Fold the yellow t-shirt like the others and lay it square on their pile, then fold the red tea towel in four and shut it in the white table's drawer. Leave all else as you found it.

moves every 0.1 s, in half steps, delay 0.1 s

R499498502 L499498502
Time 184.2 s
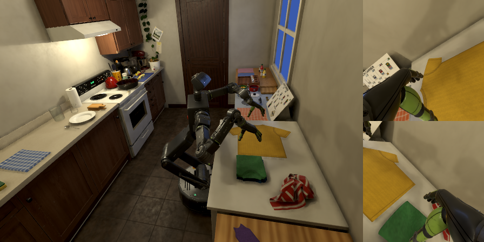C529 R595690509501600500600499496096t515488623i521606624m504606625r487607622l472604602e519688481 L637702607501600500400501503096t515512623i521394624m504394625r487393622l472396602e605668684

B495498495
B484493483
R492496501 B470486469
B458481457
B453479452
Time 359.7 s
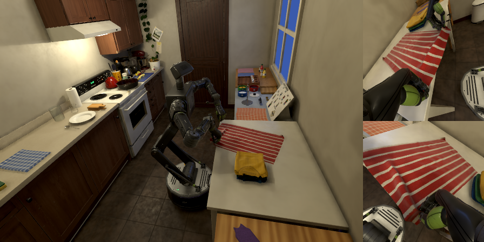C529 R546733579471593523595531494000t516545622i521558626m504554623r488552621l472553609e503672499 L569733652492600504455493589000t515457624i522447626m504450625r487449621l472447609e547669745

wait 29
Lt500498499i499503499
hold
hold
Lt501496499i500504498
hold
hold
Li500503499
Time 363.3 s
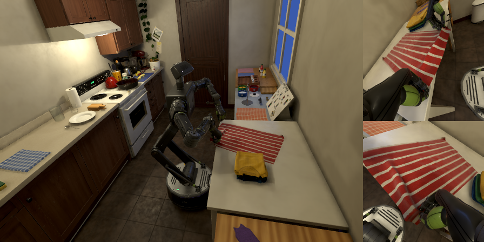C529 R546733579471593523595531494000t516545622i521558626m504554623r488552621l472553609e503672499 L569733652492600504455493589000t515457624i522447626m504450625r487449621l472447609e547669745

L504496498500496500500t500498499i499502499m500500499r500499501
L514488493500490497500t500502500i499500500m500498500r500497501l500497500
L522484490500484494500t500509500i500494500m500493499r500491500l500495500
L523484488500482494500t500511500i500492500m500490500r501493499l500491500
L520488488500482494500t500511500i500491499m500490500r501492500l500492500
L519492490500482494500t500508501i500493500m500491501r500492500l500493500
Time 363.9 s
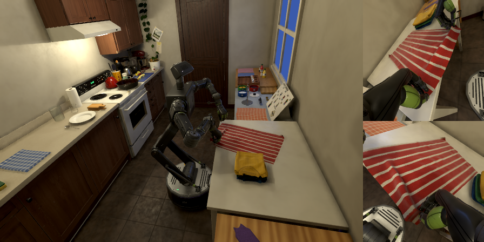C529 R546733579471593523595531494000t516545622i521558626m504554623r488552621l472553609e503672499 L573730650494600503446495584004t515463624i521443626m504444625r487443621l472442609e549669744

L515494492500482497500t500507500i500493500m500493500r500491501l500492500
L513496490500482497500
L513498490498484496500t500505500i500495500m500495500r500495500l500494500
L512500492498484496500l500496500
L511500493500484497500t500504500i500496500m500496500r500496500l500495500
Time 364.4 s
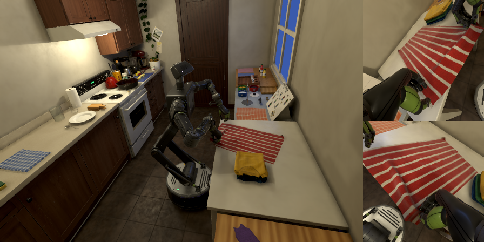C529 R546733579471593523595531494000t516545622i521558626m504554623r488552621l472553609e503672499 L578729647497600501433497574025t515473624i521433625m504433625r488432622l472431609e552672741

L509500492500484497500l500497500
L508502494500484497500t501504500i500496500m500496500r500496500l500496500
L507504495500484497500
L504504495500488497500
Lt500501500
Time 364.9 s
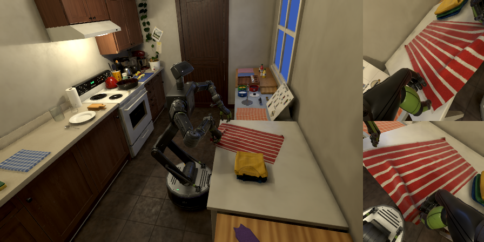C529 R546733579471593523595531494000t516545622i521558626m504554623r488552621l472553609e503672499 L582730646499600500422499563036t515478624i521427625m504427625r488427622l472425609e555675737

hold
hold
hold
L502512501498494499500t500503500i500498500m500498500r500498500l500498500
L505526504497488497500
L503528505498490496500t500502500
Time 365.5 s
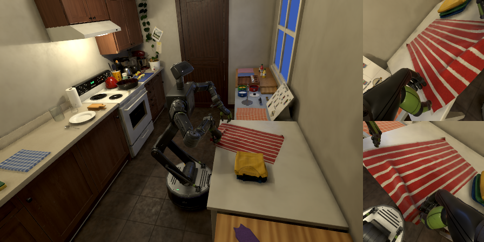C529 R546733579471593523595531494000t516545622i521558626m504554623r488552621l472553609e503672499 L582732645500600500420500560038t515479624i521427625m504426625r488426622l472424609e555677737

L500522503500494497500
L499518502
L499514502
L497512500
L497508500498500499500
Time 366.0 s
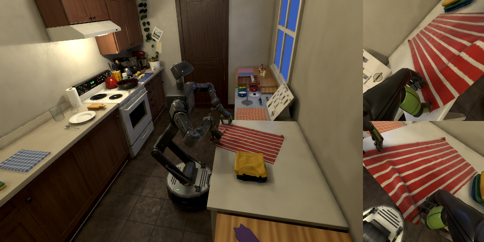C529 R546733579471593523595531494000t516545622i521558626m504554623r488552621l472553609e503672499 L583738646502600499417502556041t515481624i521425625m504425625r488425622l472423609e554680736

L497506500
L499508502
hold
hold
Lt501496500i500502500m500501500r500506500l500506500
L502508501t502490499i499505499m500503499
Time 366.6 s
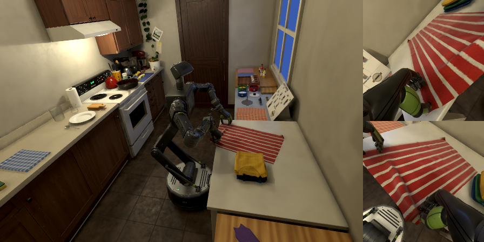C529 R546733579471593523595531494000t516545622i521558626m504554623r488552621l472553609e503672499 L583739646502600499417502556042t514482624i521425625m504425625r488425622l472423609e554681736

L503508500t502482497i499509498m500505499
Lt502479496i499510498m500505499r500502500
L504506498t502484496i500508498m500505499r500502500l500502500
Lt501490498i500507499m500505500r500504500l500504500
L500502500i500506499m500504500r500505500l500505500
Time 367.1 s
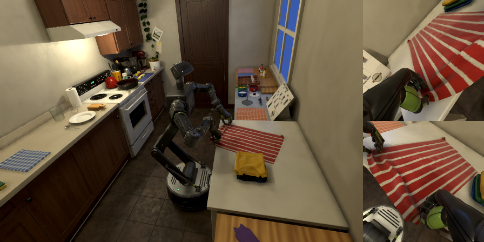C529 R546733579471593523595531494000t516545622i521558626m504554623r488552621l472553609e503672499 L584740645502600498417503556014t516462621i520435623m504431623r488431622l472429609e554681736

L500502500t500496500i500505500m500504501l500504500
L500502500t500496499i500505500m500504500r500504500l500504500
L500502500t500496499i500504500m500504500r500504500l500504500
L501502498t500496499i500504499m500503500r500504500l501504500
L501502498i500504499m500503500r500504500l501504500
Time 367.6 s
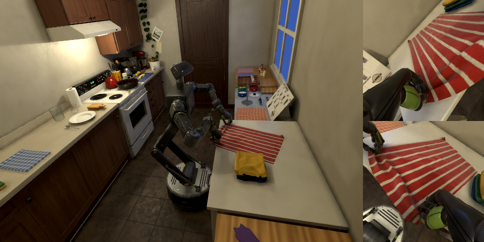C529 R546733579471593523595531494000t516545622i521558626m504554623r488552621l472553609e503672499 L585740645503600498417503556000t517455619i520442623m504438623r488437622l472436609e554681735

L500502500t500496499m500503500r500503500
L500500500i500503500l500502500
L501500498t500495499i500504500r500502500l500502500e507494495
L503502500t501495498m500502500r500502500l500502500
L503502500t501494498i500505499m500502500r500503500l500502500
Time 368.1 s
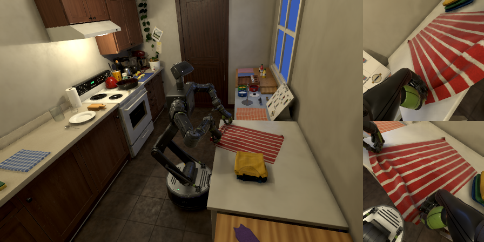C529 R546733579471593523595531494000t516545622i521558626m504554623r488552621l472553609e503672499 L585740644502600498417503556000t516455620i521445623m504442623r488442622l473440610e555681735

L501502498t501493497m500503500l500502500
L503502500r500502500l500502500
L503502500t501492497i500505498
Lr500501500l500502500
Lm500501500r500501500
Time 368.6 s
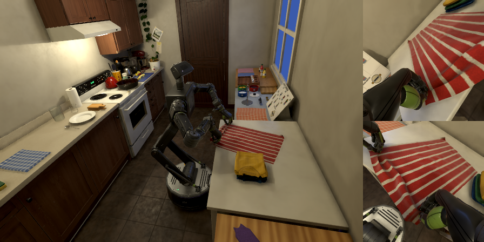C529 R546733579471593523595531494000t516545622i521558626m504554623r488552621l472553609e503672499 L586739644502600498417503556000t516454620i521446623m504445623r488445622l473443610e556681734

Li499506498
Lt501492497r500501500
Lm500501500
hold
Lr500501500l500501500
hold
L499500502
L500498500
L501494498i500507498
L501490498t502492497
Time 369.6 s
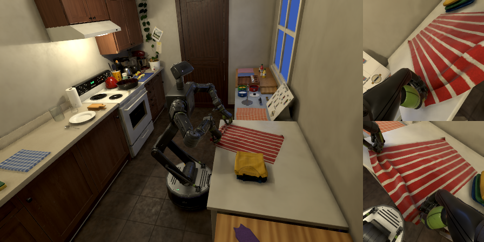C529 R546733579471593523595531494000t516545622i521558626m504554623r488552621l472553609e503672499 L586739643502600498417503556000t515454620i521445624m504446623r488447622l472445610e556681734

L498488499m500501500
L497482497t502492497i499508497
L500478497t501491497m500502500r500501500l500501500
L500476497
L498476496i499509497
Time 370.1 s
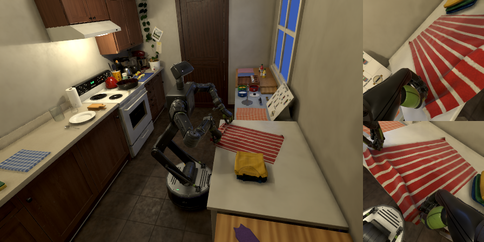C529 R546733579471593523595531494000t516545622i521558626m504554623r488552621l472553609e503672499 L587736643502600498417503556000t516453621i521445624m504446624r488447622l472446610e557680734

L500484497t500505504i500502501m500502502r500505500l500505500
Lr500501500l500501500
Lt500503502i501504500m500503501
Lt500497499i500504499m500502499
Lt501488495i500508497m501503498
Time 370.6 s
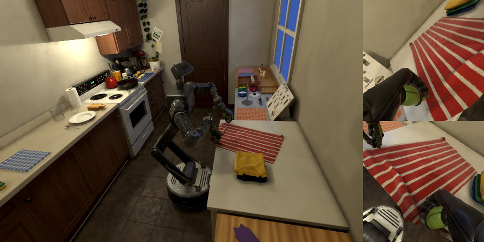C529 R546733579471593523595531494000t516545622i521558626m504554623r488552621l472553609e503672499 L587733642502600498417503556000t515458625i521446626m504448626r488450622l472448609e558679733

Lt501489496
Lt501497499i500503499m500501500
hold
L496500502t500501500i499500500m500498500r500498500l500498500
L493500505t500506500i500497500m500494500r500494500l500495500
L493500505500498500500t500512501i500491500m500492501r500493499l500491500
L493500505t500508501i500495500m500493501r500493500
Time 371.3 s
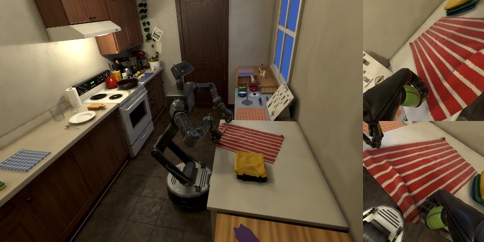C529 R546733579471593523595531494000t516545622i521558626m504554623r488552621l472553609e503672499 L586733643502600498417503555000t515459624i521445626m504446625r488446622l472444609e557679734

L493502505t500512500i500490500m500489500r500488500l500490500
L495502506t500505500i500496500m500494500r500493501l500494500
L493500505t500510500i500490500m500490500r500490500l500489500
L493500505500498500500t500504500i500495500m500496500r500496500l500495500
L493502505t500510500i500490500m500490500r500491500l500490500
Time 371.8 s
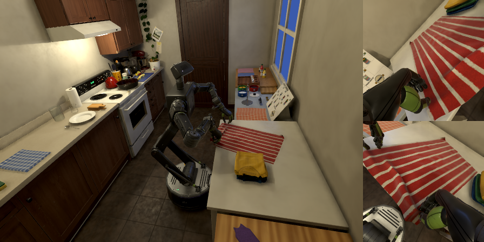C529 R546733579471593523595531494000t516545622i521558626m504554623r488552621l472553609e503672499 L585734644502600498416503555025t515473625i521433626m504433626r488433622l472431610e556679735

L493504505r500493500
L495510503
L497518503
L499520502
L497516500
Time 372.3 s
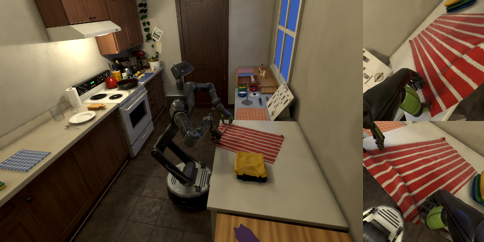C529 R546733579471593523595531494000t516545622i521558626m504554623r488552621l472553609e503672499 L584737645502600499416502554041t515481625i521425626m504425626r488425622l472423610e555680735

L497510500
L500506500t500497500i500501500m500501500r500506500l500506500
L500506500t501493499i499504499m500503499r500507500
L501506498t501487498i499506499m500504499
L503506500t502481496i499509498m500505498
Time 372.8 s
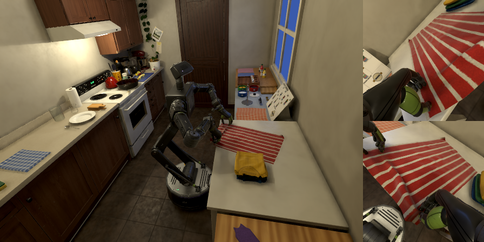C529 R546733579471593523595531494000t516545622i521558626m504554623r488552621l472553609e503672499 L584739645502600499416502554037t514479624i521427625m504427625r488430622l472428610e555681735

L504506498t502482496i500509499m500505499r500501500l500502500
L503504500t502486496i500508498m500505499r500502500l500503500
L502502501t501492498i500507499m500504500r500503500l500504500
L502502501t500495499i500505499m500504500r500504500l500504500
L500502500i500504500r500504500l500504500
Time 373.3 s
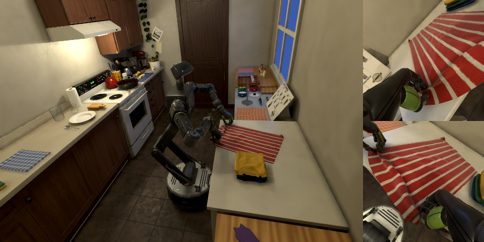C529 R546733579471593523595531494000t516545622i521558626m504554623r488552621l472553609e503672499 L586740644502600498416503554006t517458619i520438623m504434623r488434622l472432610e555682734

L501502498t500496499i500504499m500503500r500504500l501504500
L503502500t500496499i500504499m500503500r500503500
Li500504499m500503500r500503500l500503500
L500502500t500496499
L500502500t500495499i500505499m500502500r500502500l500502500
Lm500502500r500502500
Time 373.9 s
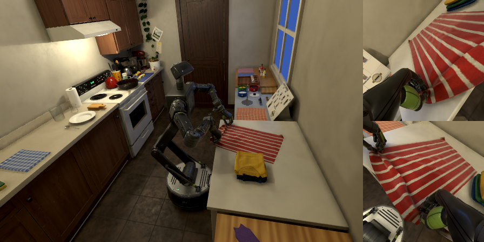C529 R546733579471593523595531494000t516545622i521558626m504554623r488552621l472553609e503672499 L587740643502600498416503554001t516456620i521441623m504439623r488440622l472438610e556682734

Lt500497499i500504499l500502500
Lt500498500i500504500r500502500
Lt500497499m500502500
Lt500494498i500506499m500503500l500501500
L499504502t500492497i500506498m500503500r500502500l500502500
Lt500491497i500507498m500503499
L499504502m500503499
L499502502
Lt500490496m500503499r500501500l500501500
Li499508497
L499500502
L498494499m501503499r500501500
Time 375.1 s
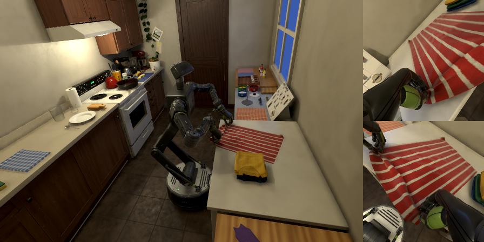C529 R546733579471593523595531494000t516545622i521558626m504554623r488552621l472553609e503672499 L587739643502600498416503554000t517457621i521442624m504442624r488445622l472442610e556682733

L498488499
L498480499l501501500
L500474497m500503499
L498470496
L498474496
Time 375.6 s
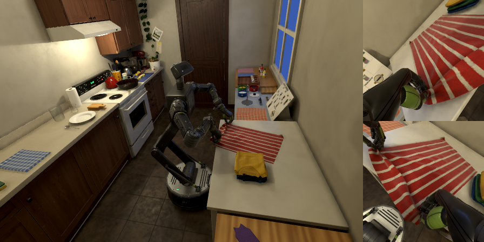C529 R546733579471593523595531494000t516545622i521558626m504554623r488552621l472553609e503672499 L587735642502600499416503554000t516456621i521442624m504442624r488445622l473443610e557681733

L500484497
Lt501490496i500509497
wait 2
Lm500503499
Lr500501500
R501490498500500497500 L499492502500498500500
R510472495498500493500 L503472503498494499500
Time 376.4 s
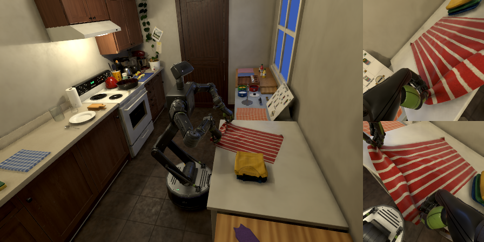C529 R546733579471593523595531494000t516545622i521558626m504554623r488552621l472553609e503672499 L587732642502600499416502554000t517456621i521442625m504443624r488446622l473444610e558680733

R518454491495498488500 L507456501500492497500m500503499
R522446490495498488500 L510450501500492497500e514476496
R525446490495500488500 L513448500498492499500l500501500
R528446489496500486500 L516446500498492499500t500489496
R529444488496498486500 L517446499500492497500
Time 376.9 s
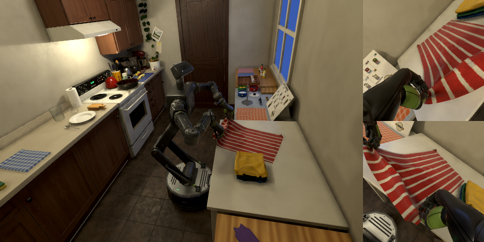C529 R553721576482596519598520493000t516545622i521558626m504554623r488552621l472553609e503667498 L590721642504600498412504547000t517456621i521442625m504443624r488446622l473444610e560675732

R529444488496498486500 L517444499498492496500
R532442488496500486500 L518442497498492496500i499510497m500504499
R534440487495500485500 L520442498498492496500r500501500
R534440487496500486500 L523442498498492496500
R536438489496500486500e510472503 L524440497500494494500t501488495i499511496l500501500
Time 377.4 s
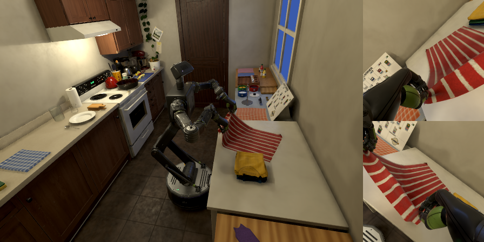C529 R562705572495599515600506494000t516545622i521558626m504554623r488552621l472553609e503662498 L596705641507600496409508541000t516456622i521442625m504443625r488447622l473445610e564670730

R539436488496500486500e510468501 L525436495498494493500m500504498r500501500
R543434487496500486500e513474503 L529434493497494492500e516472485
R544432485496500486500 L532434493497494492500e516468482
R547432485496500486500 L536432494497494492500m501504498
R550432485495500485500 L539432494498494490500
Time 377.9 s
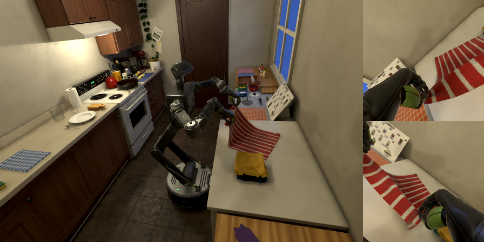C529 R575688568507599511600494494000t516545622i521558626m504554623r488552621l472553609e506655498 L604688640514599495407515535000t516456622i521442625m503444625r488448622l473445610e568663726

R553430484495500485500 L541430493496494489500
R553428484496500486500 L542430491496496489500
R553428484497500485500 L542430491496496489500
R553430484496502483500 L543430489496496486500
R553432484496502483500 L543430489496494486500
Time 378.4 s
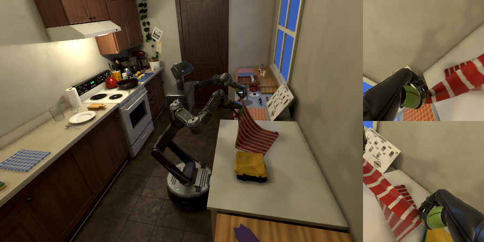C529 R590669564520598507598480494000t516545622i521558626m504554623r488552621l472553609e511649501 L617670637524597492408525530000t516456622i521442625m504444625r488448622l473446610e572657720

R554432483496500483500 L545430491495496488500e511470478
R555430484497500482500e520476514 L545430491495496488500
R555430484497502482500 L545432491496496486500
R558428484497502482500 L547428488497496485500
R561428484497500482500 L550428488496496483500
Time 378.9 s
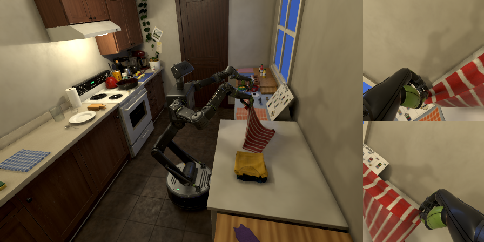C529 R607651559535594504594465494000t516545622i521558626m504554623r488552621l472553609e517644504 L630651634535593490410537525000t516456622i521442625m504444625r488448622l473446610e576649714

R561428484497500482500 L550430488496496483500
R560430482498502480500 L552432489496496483500
R558434484497502479500 L552434489494498482500
R557438483496502480500 L549438489494498482500
R555444484497502482500e525484524 L547444491496498483500
